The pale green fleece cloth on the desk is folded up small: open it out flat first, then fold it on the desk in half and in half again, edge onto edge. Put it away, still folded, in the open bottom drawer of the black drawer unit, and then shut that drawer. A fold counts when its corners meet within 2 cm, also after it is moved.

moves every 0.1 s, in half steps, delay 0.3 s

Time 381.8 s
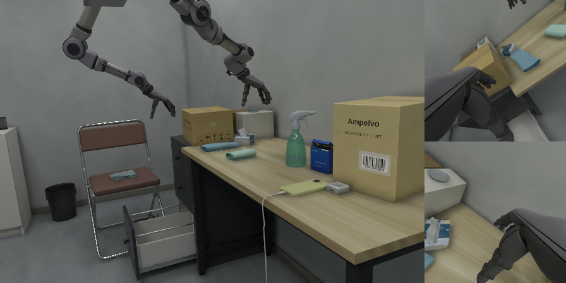C511 R546531638500600500592500538096t515488623i526605624m505606625r484606622l460602603e487440568 L430544676500600500408500462096t515512623i526395624m505394625r484394622l460398603e346456632

hold
R503500499
R510504493504502495500
R525510483510506489500
R539516469517510483500
R555514457524512476500
R560516442530510470500
R559510430534508465500
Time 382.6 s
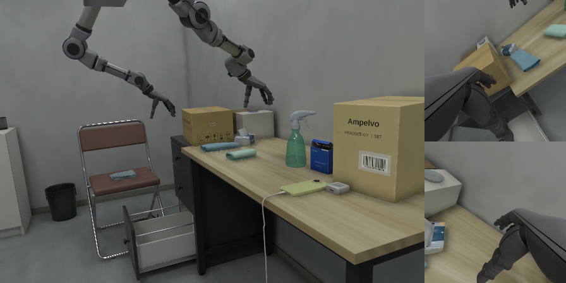C511 R550533636505600505593494535096t515488623i526605624m505606625r484606622l460602603e486442567 L430544676500600500408500462096t515512623i526395624m505394625r484394622l460398603e346456632

R556494422538502460500
R549472419540494457500
R535446426540484457500
R524414438539474454500
R510388456534466456500
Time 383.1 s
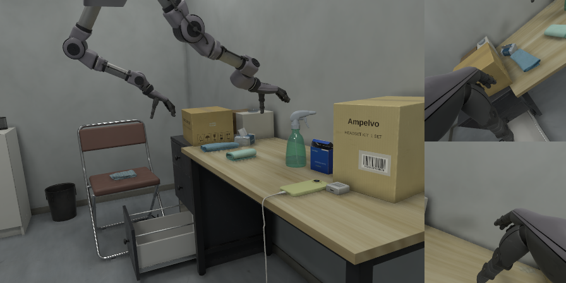C511 R567533621534588532588458523096t515488623i526605624m505606625r484606622l460602603e480456553 L430544676500600500408500462096t515512623i526395624m505394625r484394622l460398603e346456632

R496372471527460462500
R482370481520458467500
R471376482513458473500
R460392481506458478500
R454416481499462484500
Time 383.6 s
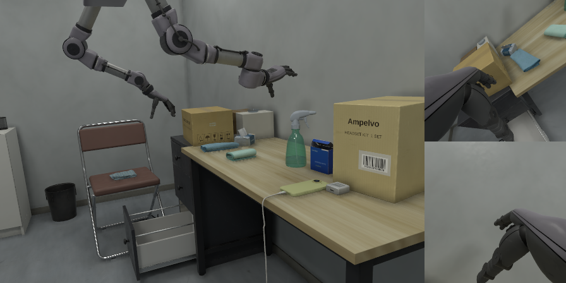C511 R571507610547558567559423525096t515488623i526605624m505606625r484606622l460602603e470467535 L430544676500600500408500462096t515512623i526395624m505394625r484394622l460398603e346456632

R452434480494466489500
R456448482493472492500
R461462484494478495500
R471472486493484497500
R481484489494490499500
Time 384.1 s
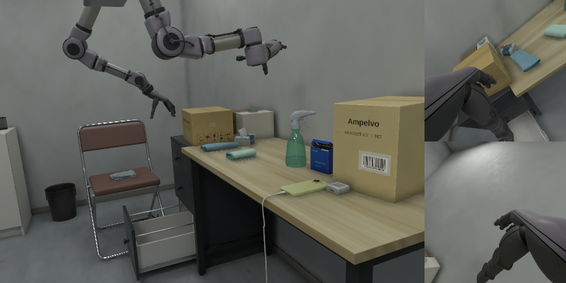C511 R559483605529552581535416541096t515488623i526605624m505606625r484606622l460602603e465470525 L430544676500600500408500462096t515512623i526395624m505394625r484394622l460398603e346456632

R491492496498494499500
hold
R500500500500500500500
hold
hold
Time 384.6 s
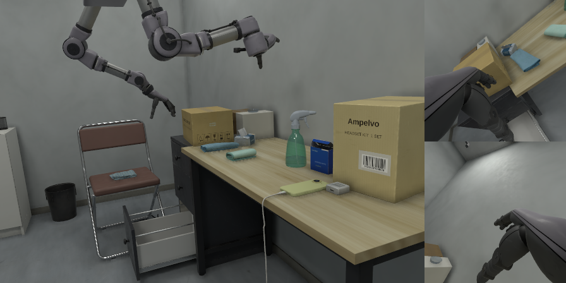C511 R553478602522555581528417549096t515488623i526605624m505606625r484606622l460602603e463471520 L430544676500600500408500462096t515512623i526395624m505394625r484394622l460398603e346456632

R493488501498494499500t500503501i500497501m500497500r500497500l501498501 L522490501t500497501i500503501m500503500r500504500l501502501
R487476500496488498500t500507501i499493501m500493500r501493500l501495503 L547476504502498501500t500494501i499507501m500507500r501507500l501505503
R478466499493484497500t500510501i499490501m500490500r501490500l502493504 L572460507504498500500t500490501i499510501m500510500r501510500l502507504
R470462497489482495500t500511500i499490500m500489500r501489500l501494503 L584448508504496500500t500489501i499510500m500511500r501510500l501506503
R468462494486480496500t500510500i499490500m500489500r501489500l501493503 L585440511504496500500t500489500i499510500m500511500r501511500l501507503
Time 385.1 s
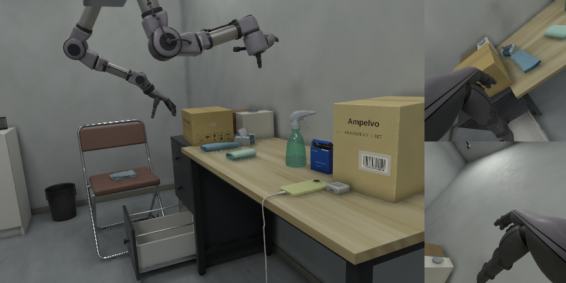C511 R551477602520556581526418550096t515489623i526604625m505605625r484605622l461601604e463471520 L433542676500600500408500462096t515511623i526396625m505395625r484396622l461399604e347457632

R467462491486480498500t500511500i499490500m500489500r501489500l502493503 L587434512504496500500t500489500i499510500m500511500r501511500l502507503
R468466487484482497500t500511500i499489500m500489500r501489500l502491502 L581430511504494500500t500489500i499511500m500511500r501511500l502509502
R467470485483484499500t500512500i499489500m500489500r501489500l502490501 L575424511504492500500t500489500i499510500m500511500r501511500l502510501
R467470480481486498500t500512500i499489500m500488500r501489500l502490500 L570418511504492500500t500489500i499510500m500511500r501511500l502510500
R468472478478486499500t500510500i499489500m500488500r501489500l502490500 L566414509504492497500t500490500i499510500m500511500r501510500l502510500
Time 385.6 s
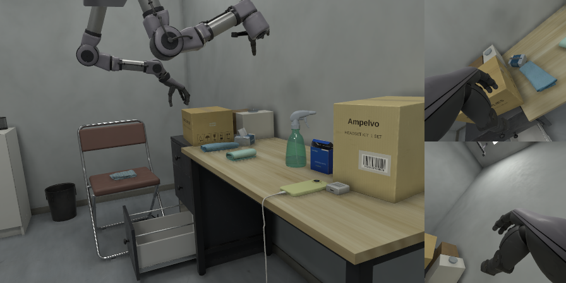C511 R543467600509564576514423562067t515506624i524587626m505588625r486588622l463590609e464471520 L455528679500600504409502459067t515494625i524413626m505412625r486412622l463410609e360465631

R467474476478488499500t500509500i500495500m500495500r500495500l502490500 L560410508504490497500t500492500i500505500m500505500r500505500l501504500
R469476472478490501500t500502500i500495500m500495500r500495500l501496500 L554406507503488499500t500498500i500504500m500504500r500504500l501504500
R469478468475494502500t500502500l501496500 L546404506503486499500t500501500m500501500l501503500
R472478465473496501500m500499500 L538402504501486498500t500497499i500504499m500502499
R473480463473498501500t500506499i500495499m500498499 L529400500499486497500t500499500i500501500m500501500l500501500
